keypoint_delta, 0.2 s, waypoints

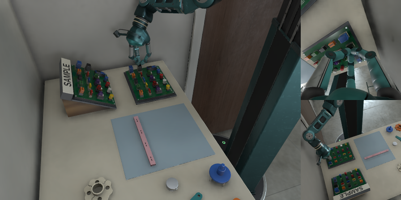R -51 542 855, 0 100 -2, 67 1 74, 3, tips 0 -9 153, 7 4 153, -10 6 152. Base. Camera 1370, 0 67 74, 100 0 0

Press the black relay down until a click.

R502500497501500506495500499t500504500i496498500m504498500 B500500500
